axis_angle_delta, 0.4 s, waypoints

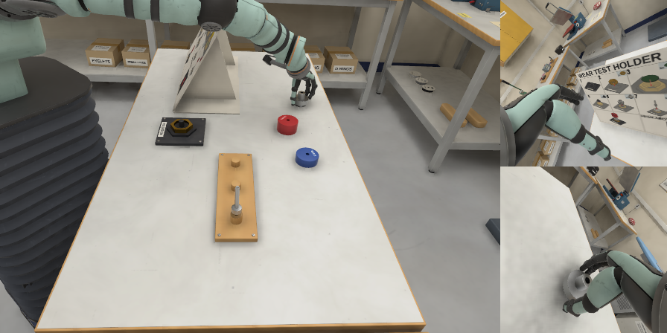R 606 -493 21, 0 0 -100, 99 -14 0, 57, tips 12 5 104, 20 74 105, 6 74 105. L 460 -82 332, 0 0 -100, -100 0 0, 81, tips 13 10 103, 18 -89 104, 3 -90 105. Base. Camera -244 -932 525, 62 45 -64, 62 -78 5

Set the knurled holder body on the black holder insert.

right position: 0.0 0.0 -0.1; rotation: -0.76 -0.57 0.30 0.1; gripper: 4.0; thumb: 0.0 1.0 0.0; index: 0.0 -1.0 0.0; middle: 0.0 -1.1 0.0
left position: 0.0 0.0 0.0; rotation: -0.74 -0.67 0.04 0.1
base: 0.0 0.0 0.0
